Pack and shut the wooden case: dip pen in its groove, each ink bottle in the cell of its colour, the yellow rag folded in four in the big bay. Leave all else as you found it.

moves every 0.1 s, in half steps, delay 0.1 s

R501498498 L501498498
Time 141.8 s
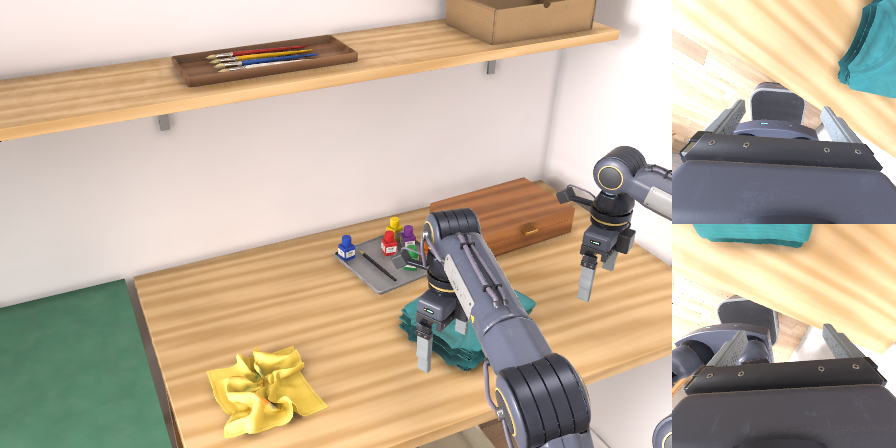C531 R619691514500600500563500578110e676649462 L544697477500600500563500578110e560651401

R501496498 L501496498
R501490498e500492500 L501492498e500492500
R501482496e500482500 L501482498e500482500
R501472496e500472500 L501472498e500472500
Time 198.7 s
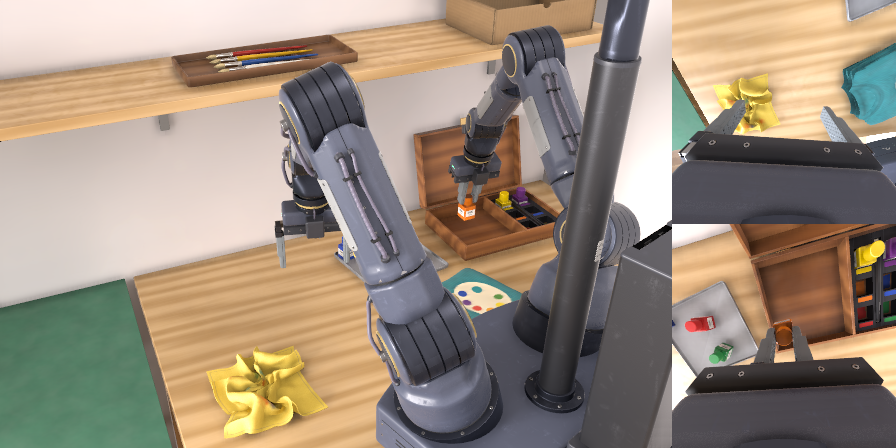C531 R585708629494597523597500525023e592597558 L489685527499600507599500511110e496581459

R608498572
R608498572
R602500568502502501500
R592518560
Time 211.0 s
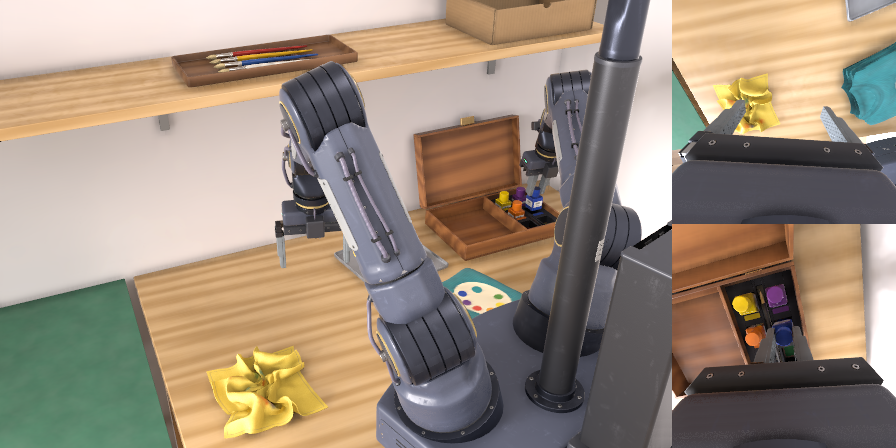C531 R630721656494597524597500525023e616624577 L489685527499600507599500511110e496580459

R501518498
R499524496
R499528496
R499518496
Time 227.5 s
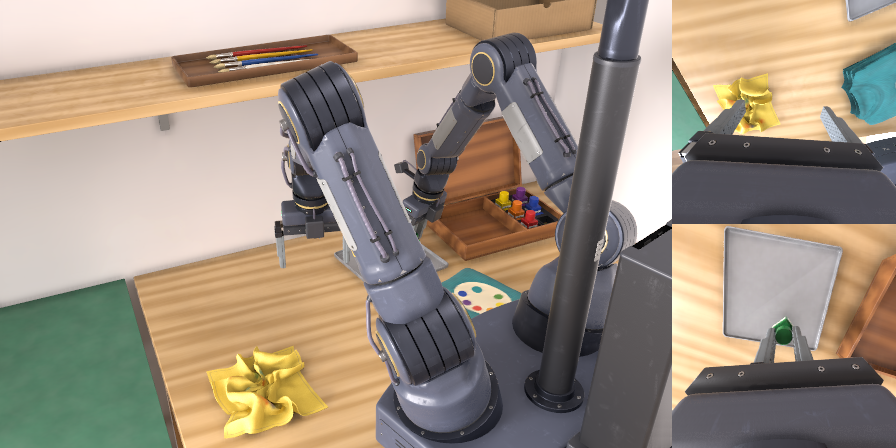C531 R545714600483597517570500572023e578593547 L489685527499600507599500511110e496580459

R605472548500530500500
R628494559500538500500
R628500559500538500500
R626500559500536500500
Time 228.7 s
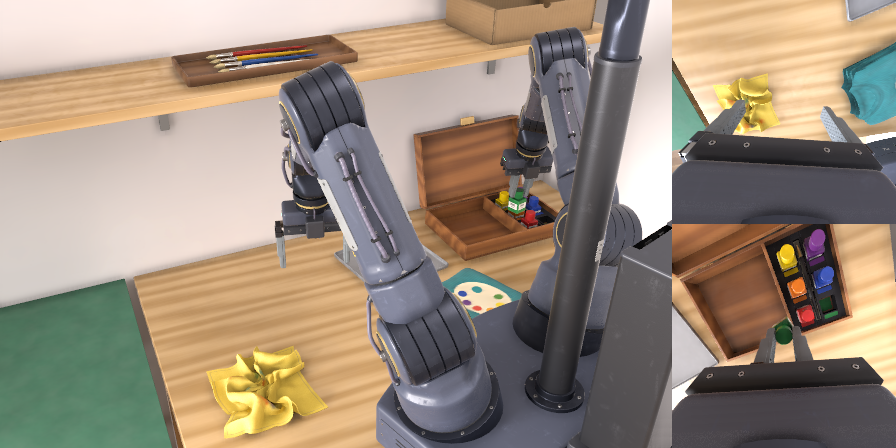C531 R619708635499597523600500505023e605602564 L489685527499600507599500511110e496580459

R599530544502528501500
R561550526503518499500
R522556509e502546528
R501538498
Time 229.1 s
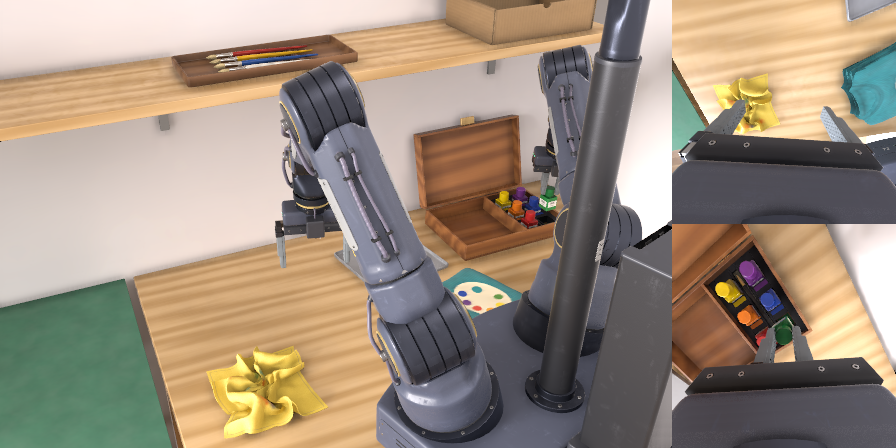C531 R636716643503597523599500488023e609613572 L489685527499600507599500511110e496580459

R497512497500500500500
hold
hold
hold
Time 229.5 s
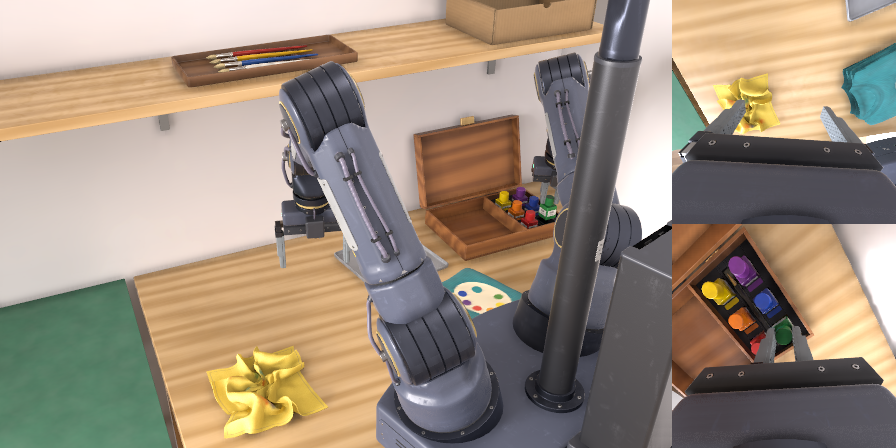C531 R636720643503597523599500488023e609614572 L489685527499600507599500511110e496580459

hold
hold
R499496497
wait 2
R499504496500502500500
R499512496500504500500
R499518496
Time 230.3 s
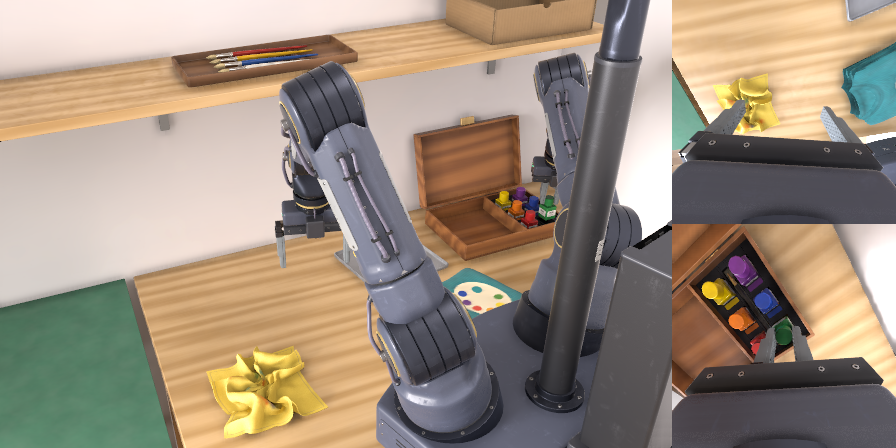C531 R636721642503597523599500486023e609615573 L489685527499600507599500511110e496580459

R499520497
R499526497
R499528496
R499518496
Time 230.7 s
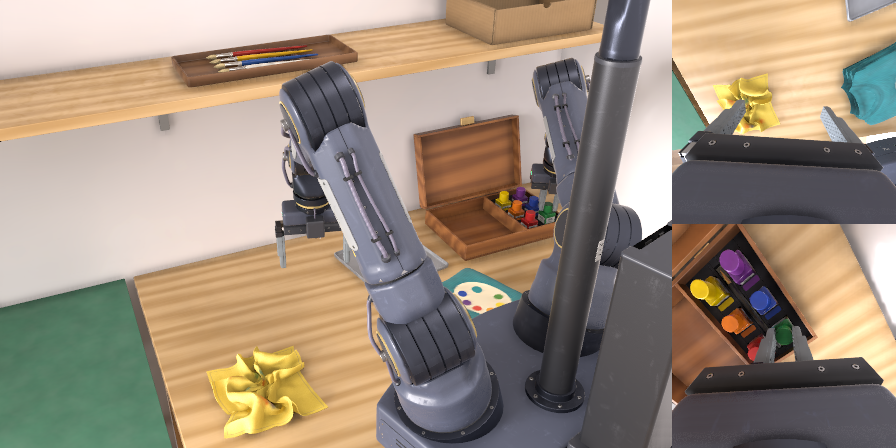C531 R636726643504597524599500486023e609618574 L489685527499600507599500511110e496580459

hold
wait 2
R499496496500502500513
hold
hold
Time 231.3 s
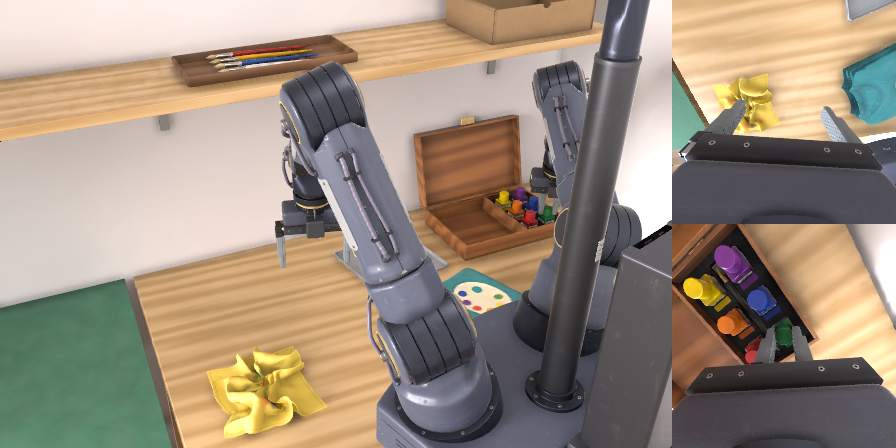C531 R636727642504597524599500485023e609618575 L489685527499600507599500511110e496580459

R499496497
hold
hold
hold
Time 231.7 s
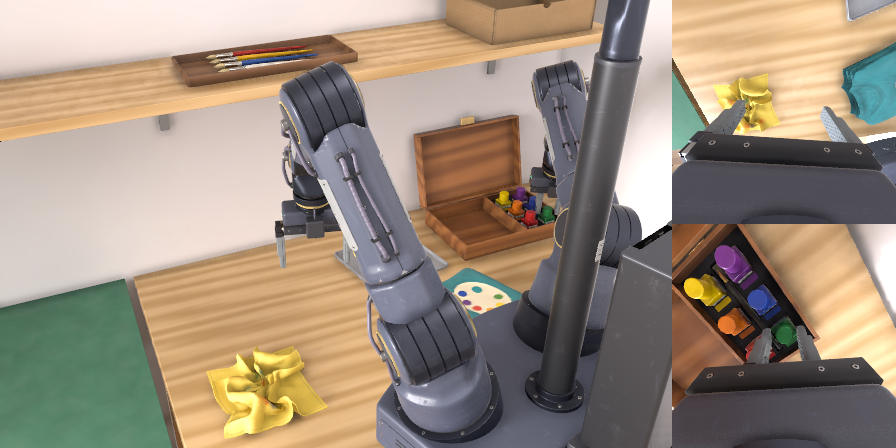C531 R636727642504597524599500485036e609618575 L489685527499600507599500511110e496580459

hold
R499466497 L493502496500504500460
R495434494500498500500 L487508494500508500460
R473416479500490500500 L480512490500514500460
R447428460499480497500 L476514488500518500500
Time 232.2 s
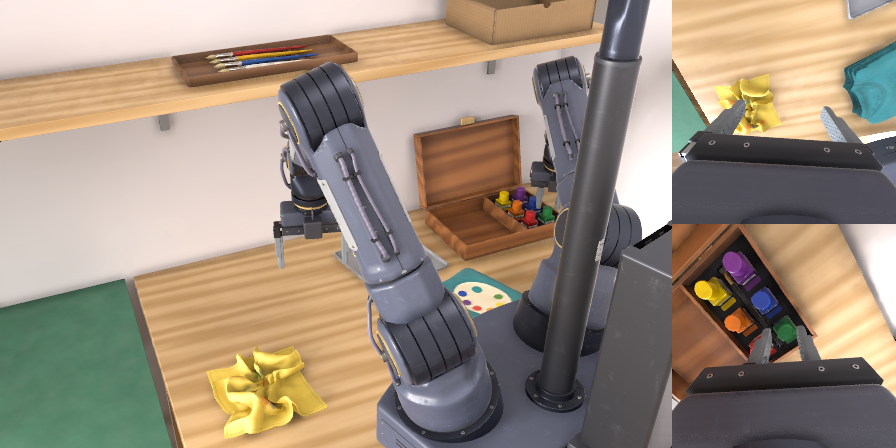C531 R635719642504597524599500486036e608611571 L487686526500600507600500508109e495581459

R418454441497470497500 L470518489499520502460
R398486426495464494500 L466522487499522502460
R389502419495460494500 L464522487498524499462
R389504419497458497500e458462462 L464520487498526499500
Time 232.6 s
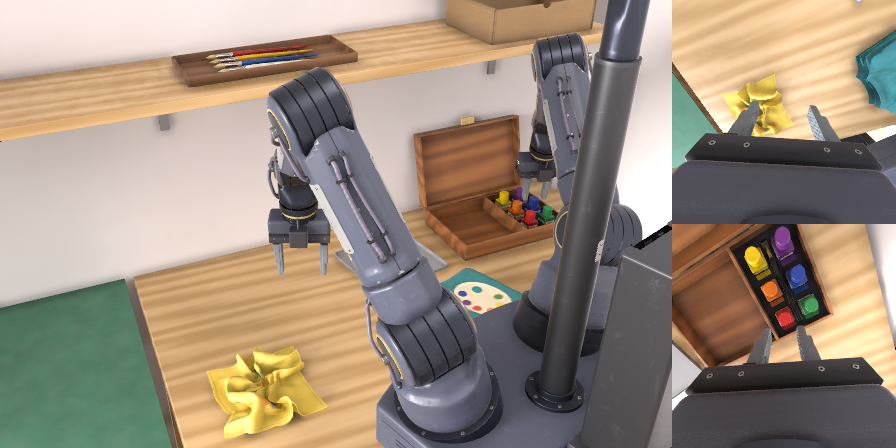C531 R617712629501598522600497509036e601599561 L481690524500600506600501492059e490584460

R388502417497458497500e458468462 L464522487499526502500
R390504417495460494500 L464522487499526502500
R388504417495458494500 L464522487499526502500
R387504418495458496500 L464522487499526502500
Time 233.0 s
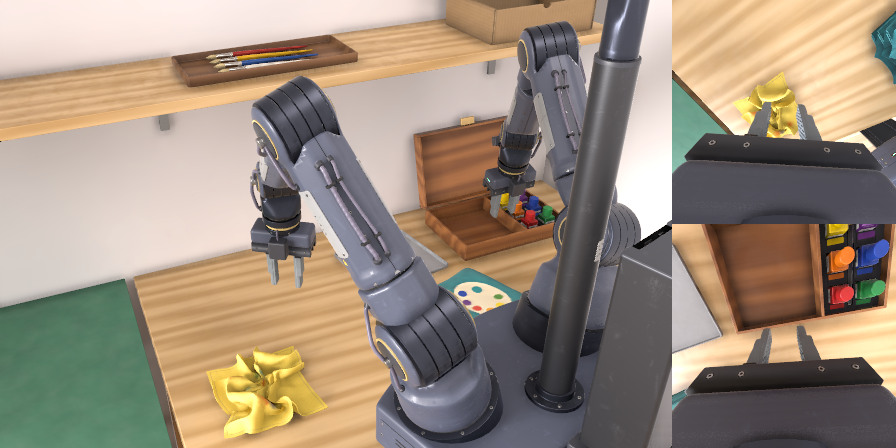C531 R594713613498598519592494538036e592592553 L473695522501600505596501473036e485587460

R391504420497460497500 L464522487499524502500
R389504419497460497500 L464522487500524500500
R386504416495458496500 L464522487498526499500
R389504419495458494500 L464522487497526501500
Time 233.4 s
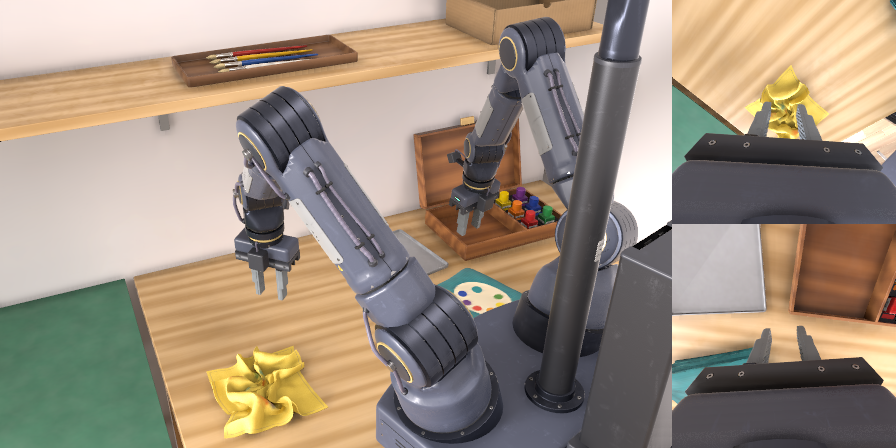C531 R570714596495599516577493564036e581590545 L466700520501600505590501456036e480590460

R391504420497458495500 L466522487499526502500
R393504420497460497500e439504456 L466522487499524502500
R392504418495460496500 L466522487499524502500
R388504417495458496500 L464522489499526502500
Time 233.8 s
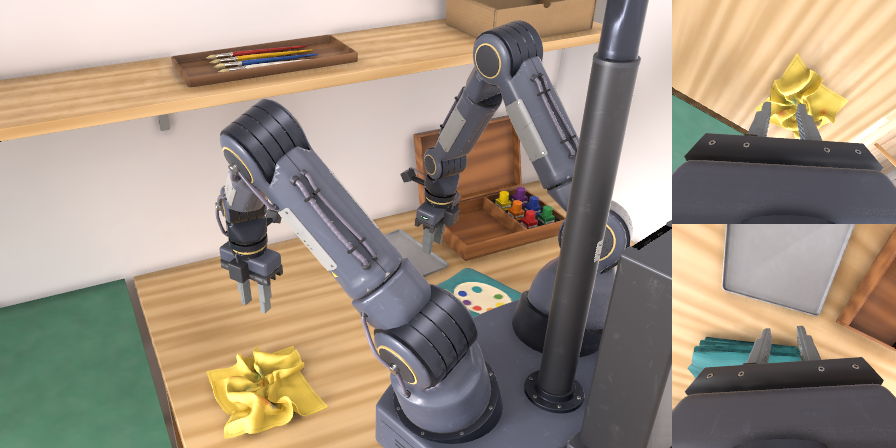C531 R548715580495599512555493583036e569590536 L458705517501600503581501441036e475594460

R389504419497458497500 L464522489499526502500
R392504418497460497500 L466522487497526501500
R393504420495460496500 L466522487497524501500
R389504419495458496500 L466522487500526500500
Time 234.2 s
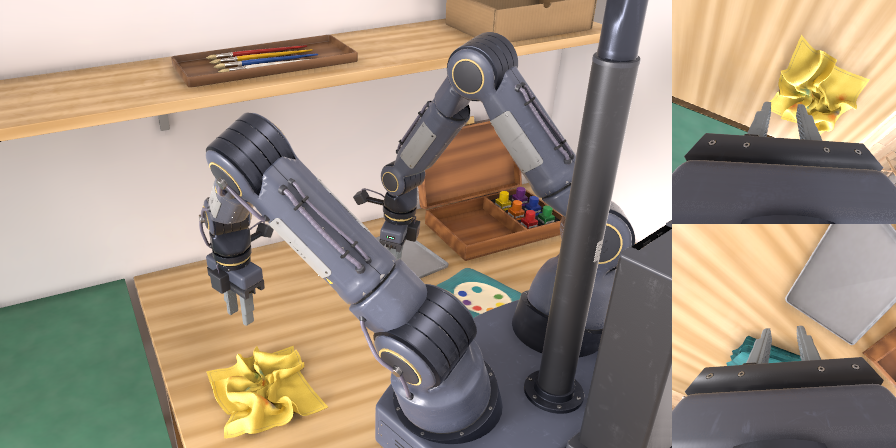C531 R524716563495600508527494596036e558593527 L450710515501600502568501426036e470599460

R393504420497458497500 L466520489500526500500
R392504418497458497500e446534458 L466522489499526502500
R395504421497460497500e447540462 L466520489499524502500
R393504420497460497500 L469520490499522502500
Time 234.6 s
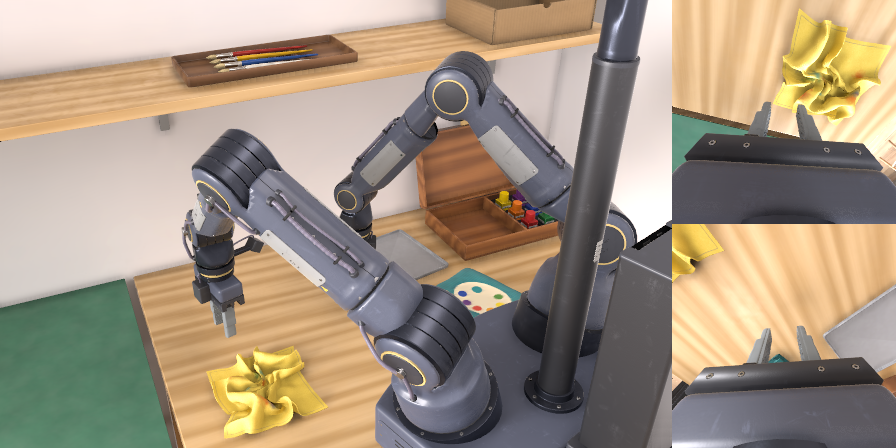C531 R501717547497600504497496600036e547600519 L443715513501600501553500415036e466604459

R393504420497460497500 L473516492499520502500
R397502421497460497500 L479514493499518502500
R415502436497466497500 L483510493500512500500
R439502454497476497500 L491506495500508500500
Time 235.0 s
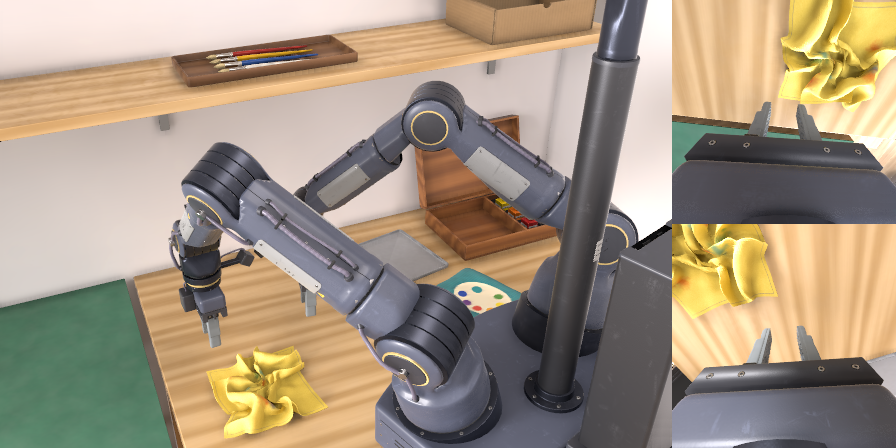C531 R479718531499600501469499595036e537611513 L437718511500600500541500409036e463608458

R470500476498488499500
R490498491 L502498501499502502500
hold
L503498499
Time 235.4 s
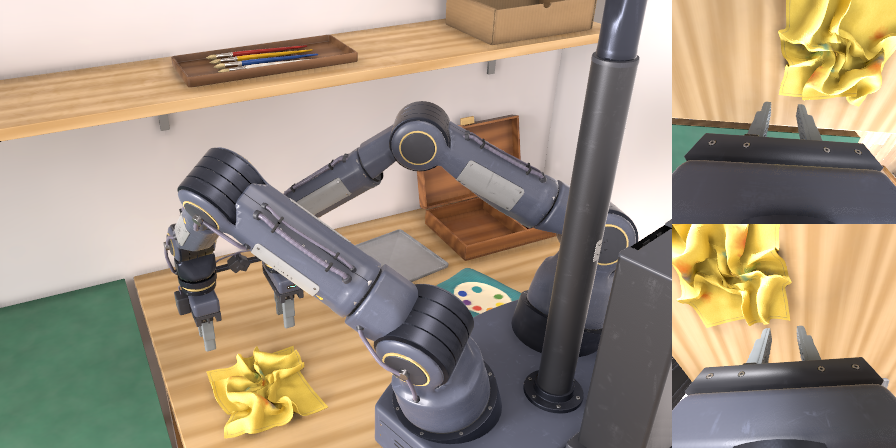C531 R473719526500600500462500592036e535614512 L436719511500600500538500408036e462608458

hold
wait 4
R504500501 L504498501
R506500502 L506496502
hold
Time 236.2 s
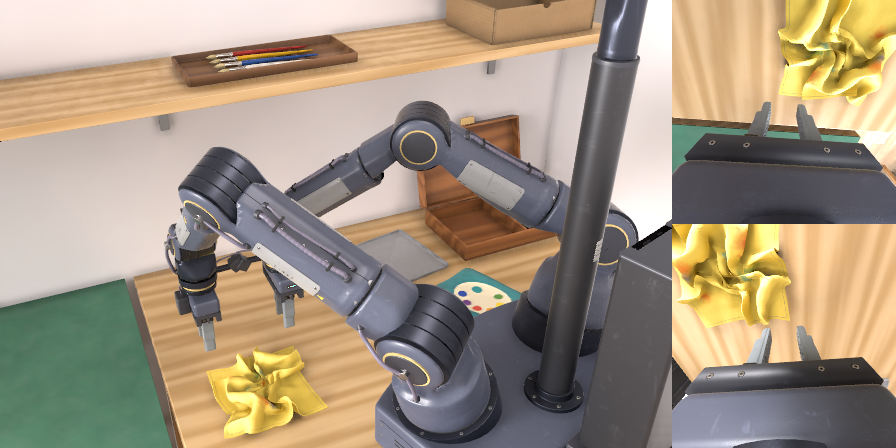C531 R473719526500600500462500592036e536614513 L436719511500600500538500408036e463608458

R504498501
L502498501
hold
R503508499500498500500 L503508499500502500500
R499530497500496500500 L505530497500506500500
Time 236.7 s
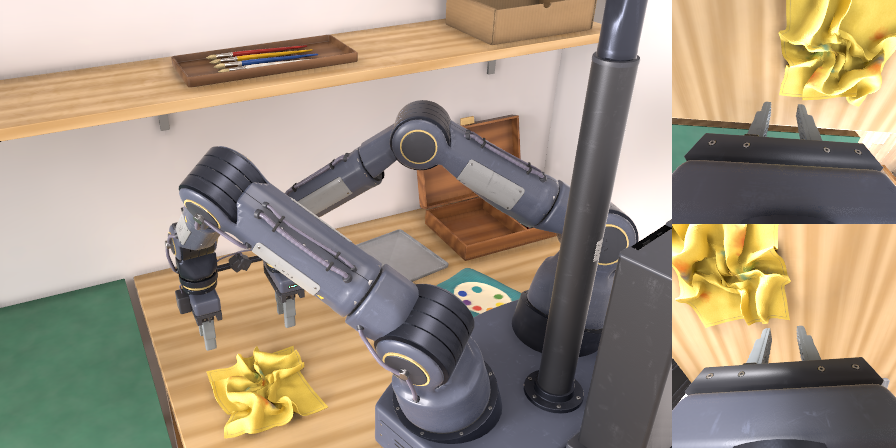C531 R473719527500600500461500592036e535614513 L436719511500600500538500407036e462609458

R497554495500494500500 L505554497500512500500
R497568495500492500500 L507566498500514500500
R497566495 L507564498500512500500
R499550497499496502500 L504550499
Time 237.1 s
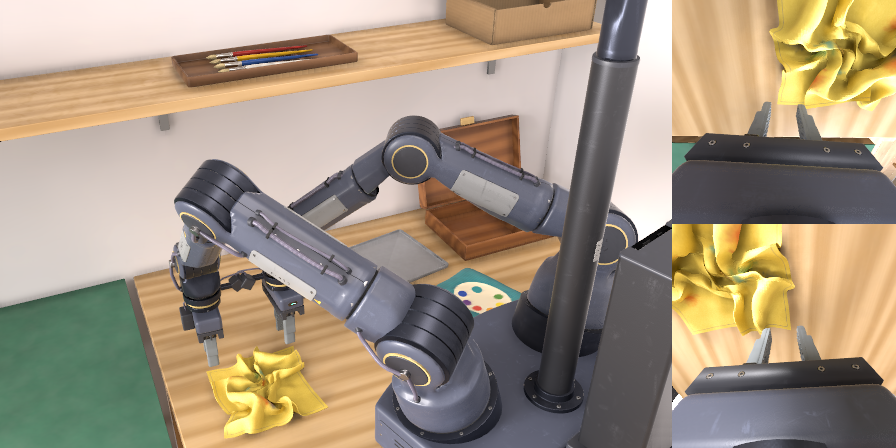C531 R472732526501600500457500590036e531623513 L437732511501600500530500405036e459616462

R501538498 L503538499
R503532499 L503532499499502502500
R503528499 L503524499
L504514501
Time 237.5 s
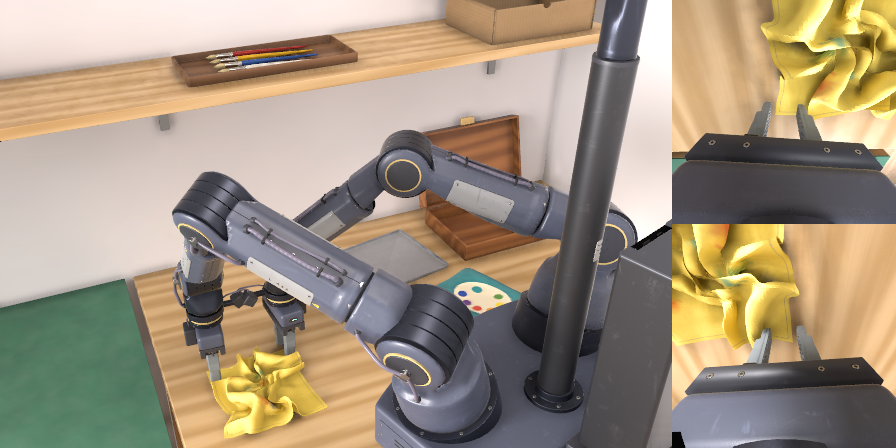C531 R472740525500600500456500590036e530629514 L437740511500600500528500404036e457621464

L502502501
hold
hold
R502502501500500500464 L502502501502500501463
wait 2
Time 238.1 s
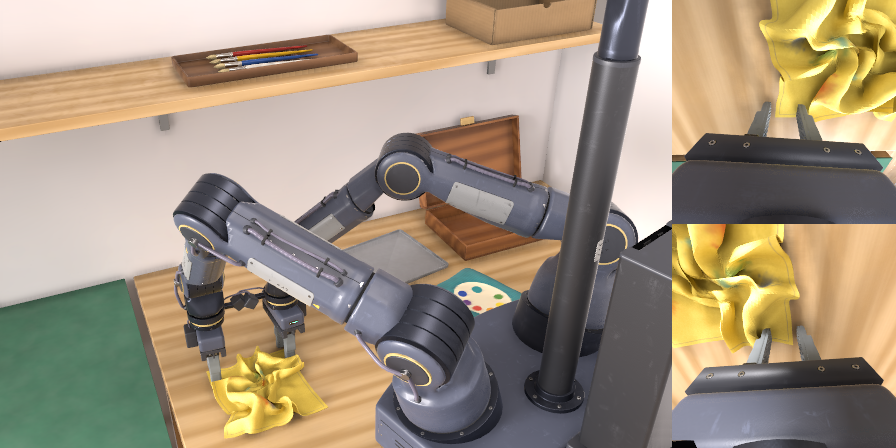C531 R472740525500600499456501590036e529629514 L437740511500600500529500404036e457621464

hold
hold
R504502501502500501500
hold
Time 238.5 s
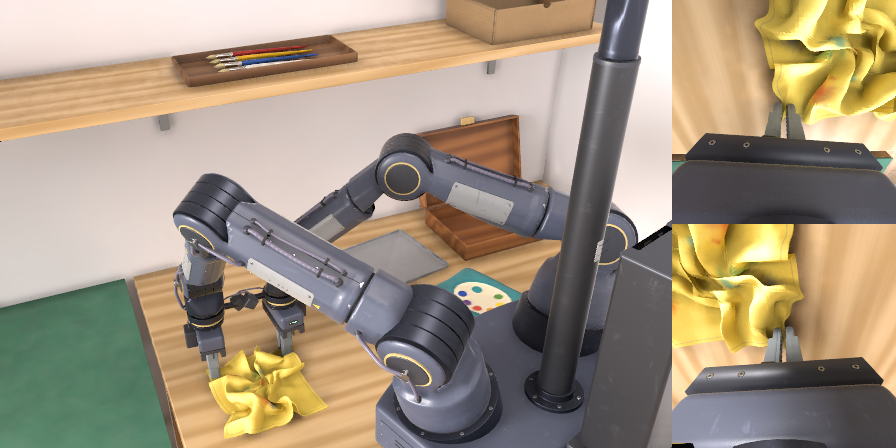C531 R472740525500600499456501590003e529629514 L437740511500600500528500404002e457621464

hold
hold
hold
R516472497500504500500 L510474495500492500500
R530440493500506500500e519440485 L516442488500486500500
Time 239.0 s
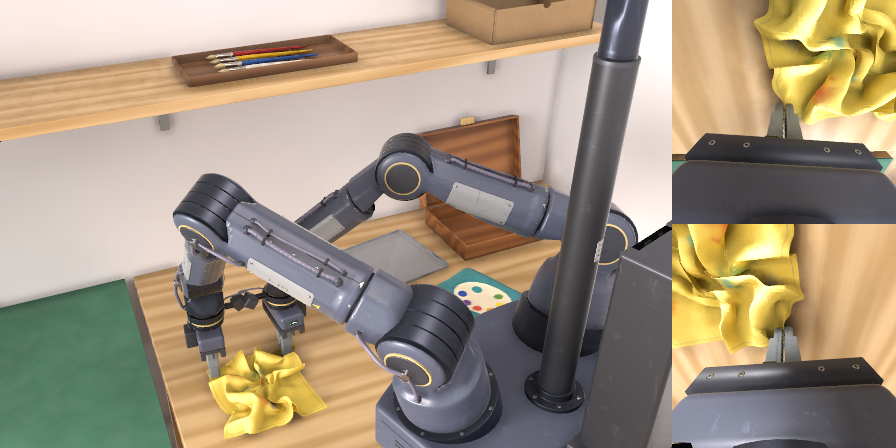C531 R473739525500600500457500590003e530627514 L437739510500600500530500405002e458620464

R546412487500508500500 L527412479500484500500
R560410481 L537406470500488500500
R569410480500504500500 L545404464500492500500
R579414476 L550408461
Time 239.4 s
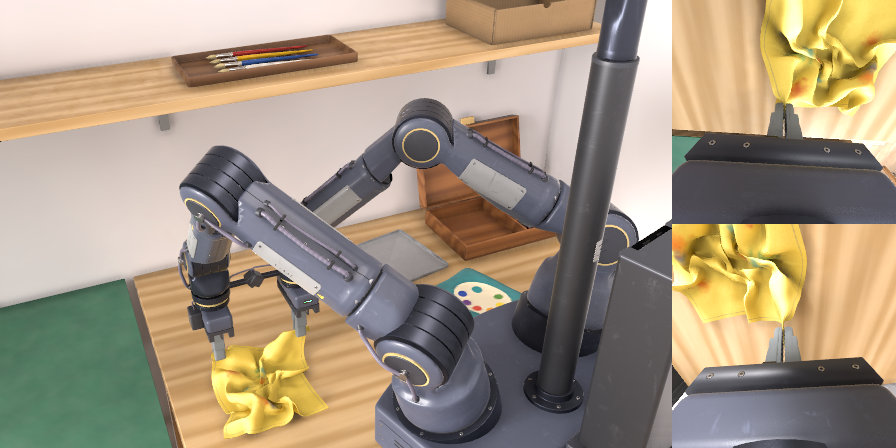C531 R484721522499600500461500592003e539607510 L444720505499600500539501408002e465603456

R581418477 L552412460
R581418477 L552410460
R581418477 L552408460
R579418476 L550410461
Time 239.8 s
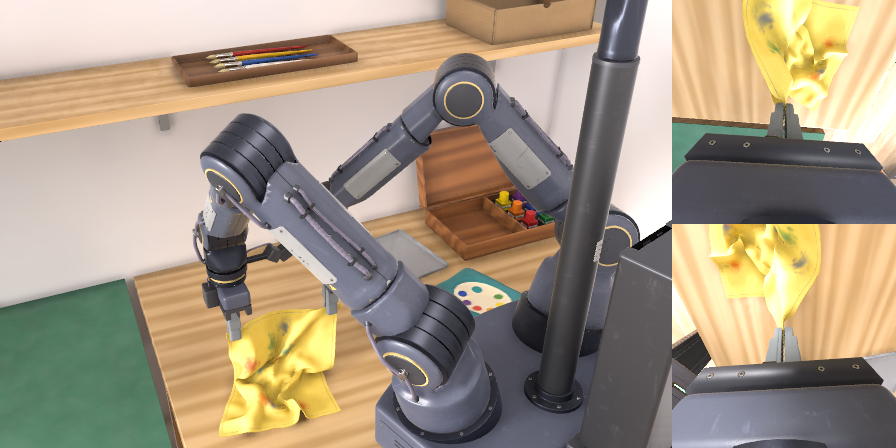C531 R499704517499600500461500592003e555590507 L454702496499600500539501408002e477589444

R576414478501500498500 L546408466
R569412480 L538408472
R557408484e588454486 L530406478
R546406487 L524408482
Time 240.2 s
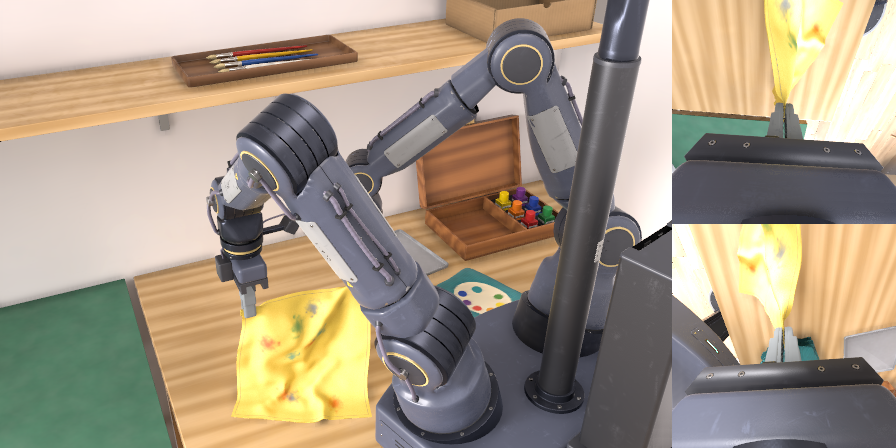C531 R513686513499600500461500592003e574577505 L462682490500600500539500408002e490580431

R537404489 L519420493
R531412495 L511442506
R514462517 L498488527
R494518540 L483530547
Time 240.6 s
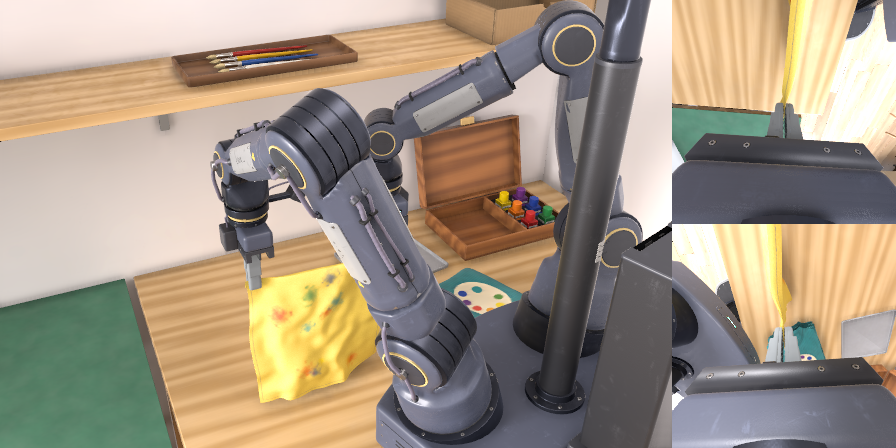C531 R519670512499600500461500592003e587573505 L464671491500600500539500408002e494578428

R475546566 L471548566
R469544578 L465544577
R467542584 L468540582
R469544585 L469540578
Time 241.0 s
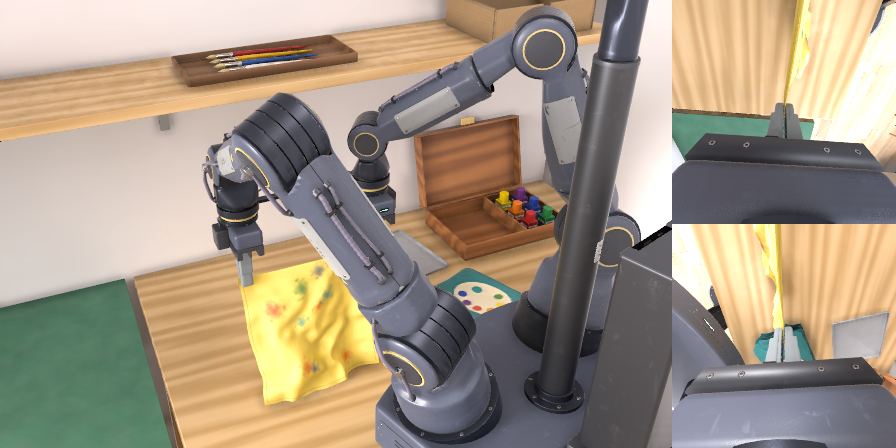C531 R513679527500600499461501592003e576577511 L457681506501600500539499408002e482585442

R467548586e439536535 L469546578
R468552582 L470550575
R469558578 L469556572
R470564575 L472560569
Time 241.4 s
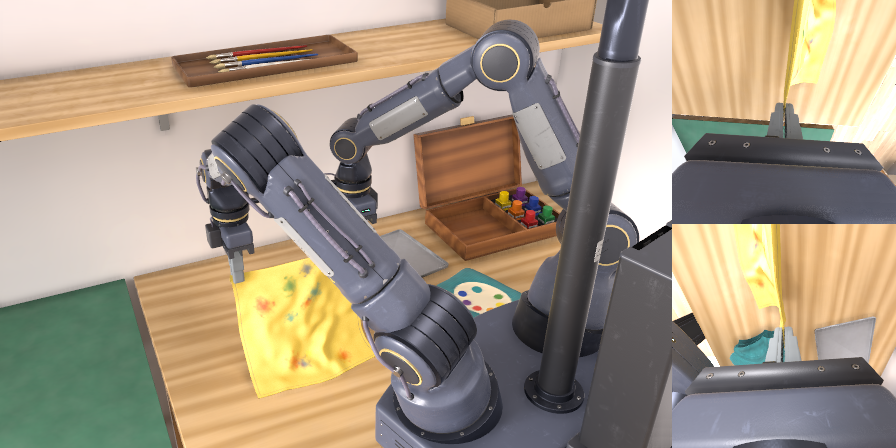C531 R506690544501600500461501592003e564586519 L451691522500600500539499408002e474595458

R472568571 L473564565
R475570567 L476566562
R478564558 L479558552
R483552547 L486546539
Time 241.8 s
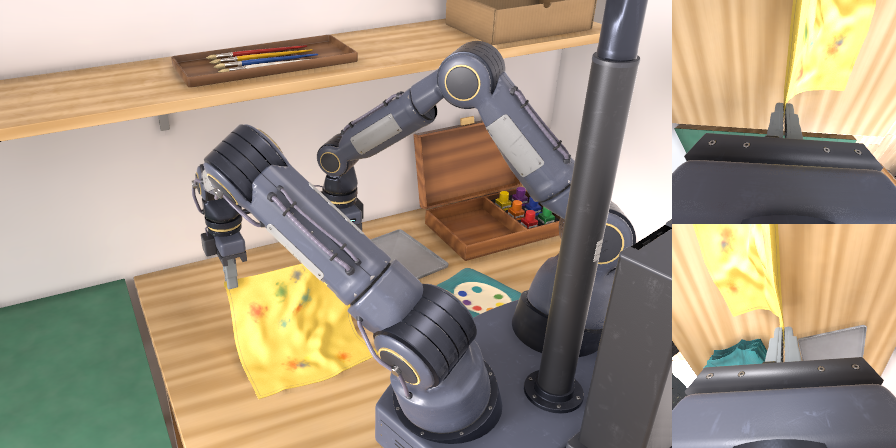C531 R500704558500600499461501592003e555597529 L446705535500600500539499408002e469608471

R492528527 L491524522
hold
hold
R503498499 L503498497500500500500
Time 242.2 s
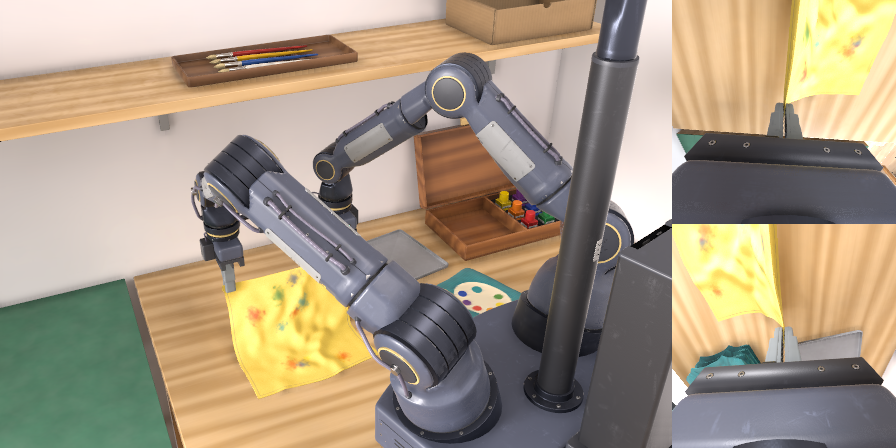C531 R499708561500600500461500592003e553600531 L444708538500600500539500408002e468611474

hold
hold
hold
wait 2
R511512472500496500500 L511508470500496500500
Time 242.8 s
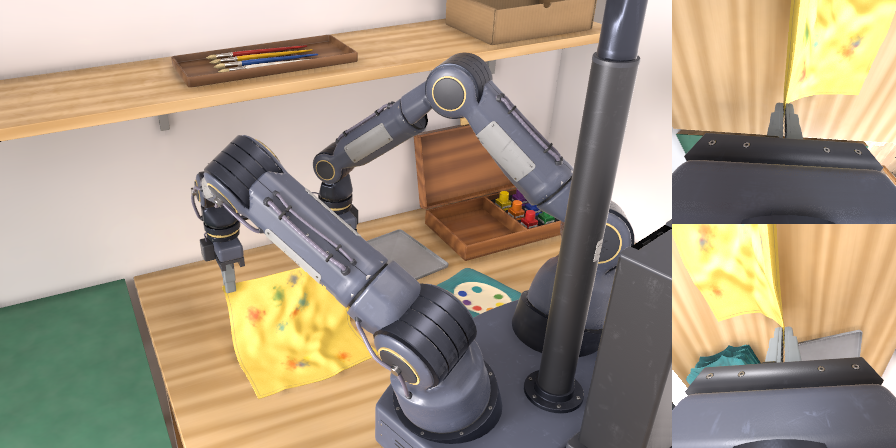C531 R499708561500600500461500592003e553600531 L444708538500600500539500408002e468611474

R522526444500492500500 L524520438500492500500
R531540420500490500500 L534532412500490500500
R537548415500492500500 L541542404500490500500
R539558416500494500500e480504464 L542554406
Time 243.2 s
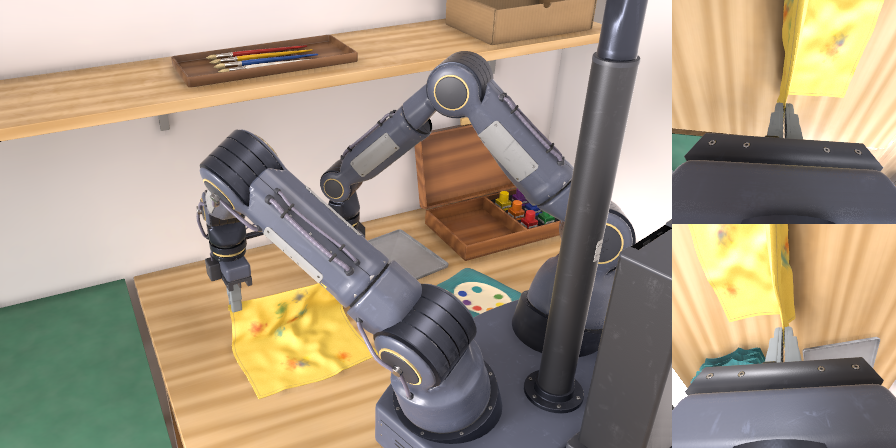C531 R504716547500600500456500590003e552598526 L450715522500600500544500410002e468605465

R539564422 L542562415
R537562434500500500500 L538562426
R531556447 L534558439
R523548459 L527552454
